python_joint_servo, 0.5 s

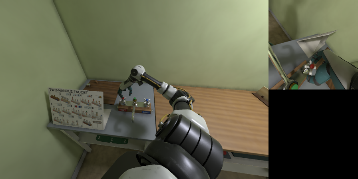R joints 11 61 105 89 -80 -42, 425 -391 181, 0 0 -100, 55 84 0, 48, tips 15 15 124, 24 78 125, 6 78 125, -10 40 66, -21 39 59. Torso joints 440. Base. Head -48 42. Camera 44 -70 689, 50 -55 -67, -74 -67 0
arm.servo_j([0.198, 1.060, 1.828, 1.548, -1.401, -0.725])
arm.gripper.move(0.048)
arm.move_thumb(0.015, 0.015, 0.124)
arm.move_index(0.024, 0.078, 0.125)
arm.move_middle(0.006, 0.078, 0.125)
arm.move_ring(-0.010, 0.040, 0.066)
arm.move_little(-0.021, 0.039, 0.059)
torso.move(0.440)
base.move(0.000, 0.000, 0.000)
head.move(-0.837, 0.733)

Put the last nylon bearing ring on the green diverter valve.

arm.servo_j([0.193, 1.066, 1.837, 1.550, -1.396, -0.719])
arm.move_index(0.024, 0.079, 0.125)
base.move(0.106, -0.018, 0.254)
head.move(-0.835, 0.733)
